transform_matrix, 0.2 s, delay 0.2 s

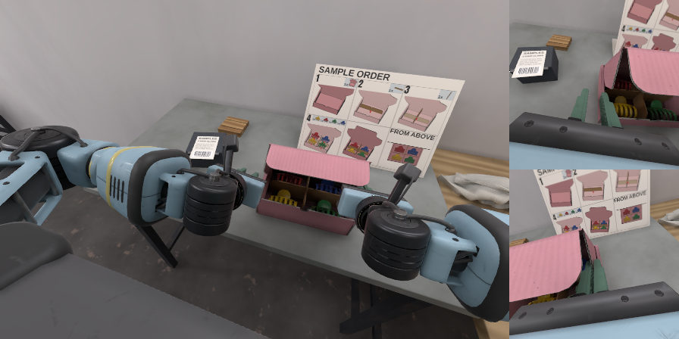R 540 -108 971, 88 2 -47, 2 -100 0, 2. L 493 148 973, 83 2 -56, -4 -99 -10, 22. Base. Head 19 46. Camera 178 26 1339, 66 22 -72, 32 -95 0
right matrix: 0.471 0.022 0.882 0.540 0.009 -1.000 0.021 -0.108 0.882 -0.002 -0.471 0.971; gripper: 0.002
left matrix: 0.559 -0.042 0.828 0.493 -0.110 -0.994 0.024 0.148 0.822 -0.104 -0.560 0.973; gripper: 0.022
base: 0.000 0.000 0.000
head: 0.329 0.801

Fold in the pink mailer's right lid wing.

right matrix: 0.455 0.020 0.890 0.538 0.016 -1.000 0.014 -0.108 0.890 0.008 -0.456 0.964; gripper: 0.005
left matrix: 0.571 -0.510 0.643 0.518 -0.569 -0.811 -0.139 0.180 0.592 -0.286 -0.753 1.000; gripper: 0.016
